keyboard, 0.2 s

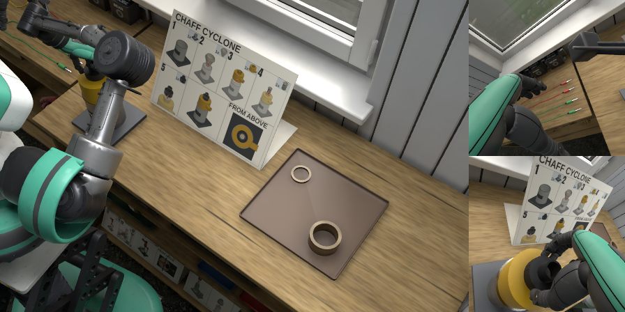R -376 1038 1023, -1 100 1, 98 0 20, 51, tips 16 12 124, 24 77 125, 6 78 125, -10 43 56, -22 42 51. L -568 932 1120, 0 100 0, -45 0 -89, 96, tips 15 12 123, 21 -106 124, 4 -106 125, -13 -107 122, -28 -104 102. Base. Camera 1262, 0 82 58, 100 0 0

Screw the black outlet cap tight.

R> r2 q2 z3 thumb 0 -3 0 index 0 2 0 middle 0 2 0
